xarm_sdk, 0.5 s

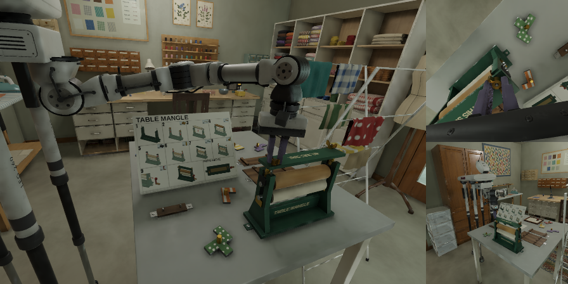R 764 -347 254, 0 -1 -100, -88 48 -1, 16. Base. Camera 413 -732 500, 37 84 -39, 93 -37 6
arm.set_servo_cartesian([763.7, -347.3, 254.1, -179.7, -0.3, -118.8])
arm.set_gripper_position(123)
base.move(0.0, 0.0, 0.0)

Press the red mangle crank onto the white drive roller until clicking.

arm.set_servo_cartesian([763.8, -347.3, 256.6, -179.7, -0.4, -119.7])
arm.set_gripper_position(355)
base.move(0.1, 0.0, 0.0)
